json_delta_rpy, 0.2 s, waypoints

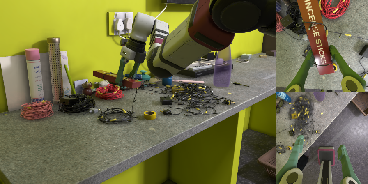R 619 -49 300, 22 12 -97, -31 -93 -18, 100. L 548 443 120, 12 30 -95, 75 -66 -11, 43. Camera -392 372 355, 96 3 -29, 3 -100 0

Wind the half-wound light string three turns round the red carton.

{"right": {"position": {"x": 0.5, "y": -1.3, "z": -0.6}, "rotation": {"roll": 0.1, "pitch": 0.1, "yaw": 0.0}}, "left": {"position": {"x": 1.8, "y": -5.4, "z": 3.3}, "rotation": {"roll": 6.9, "pitch": 6.7, "yaw": 0.9}, "grip": 0.33}}
